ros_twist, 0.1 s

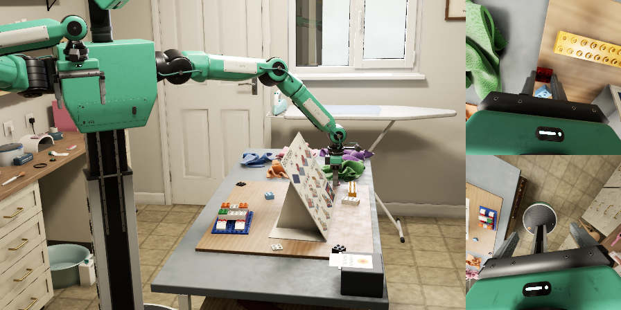R 404 -129 1347, 0 0 -100, 0 -100 0, 110. L 155 896 869, 0 0 -100, 84 -54 0, 31. Base. Camera 1979 -308 1604, -89 36 -27, 39 92 -3

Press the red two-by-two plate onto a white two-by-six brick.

right_twist: {linear: {x: 0.000, y: -0.003, z: 0.000}, angular: {x: 0.00, y: 0.00, z: 0.00}}
right_gripper: {position: 0.110}
left_twist: {linear: {x: 0.003, y: 0.002, z: 0.037}, angular: {x: 0.00, y: 0.00, z: 0.00}}
left_gripper: {position: 0.021}
cmd_vel: {linear: {x: 0.000, y: 0.000}, angular: {z: 0.00}}
